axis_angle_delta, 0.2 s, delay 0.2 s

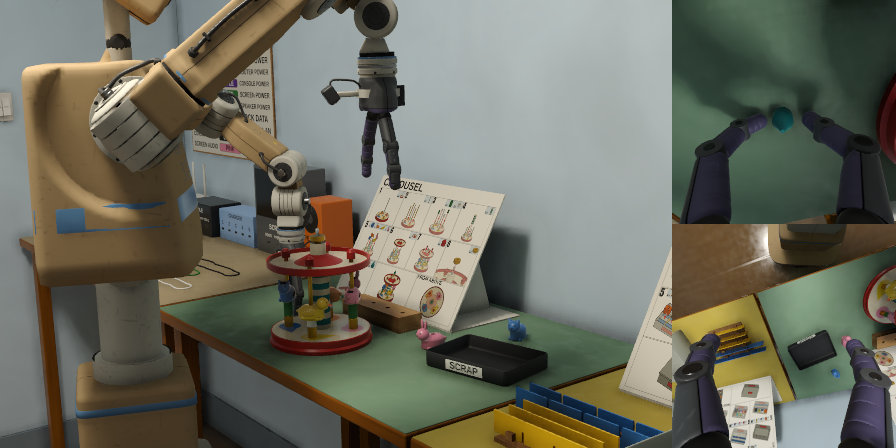R 389 -128 1160, 0 0 -100, 0 100 0, 126, tips 0 -74 146, 0 74 147. L 365 468 796, 0 0 -100, 2 -100 0, 35, tips 0 27 146, 0 -25 146. Base. Camera -28 -1507 1356, 24 95 -18, 97 -25 -3

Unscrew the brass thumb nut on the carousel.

right position: 0.0 0.0 0.0; rotation: 0.72 -0.69 -0.12 0.1
left position: 0.0 0.0 2.5; rotation: 0.23 -0.14 -0.96 0.8; gripper: 4.1; thumb: 0.0 0.0 0.0; index: 0.0 -0.4 0.0
base: 0.0 0.0 0.0
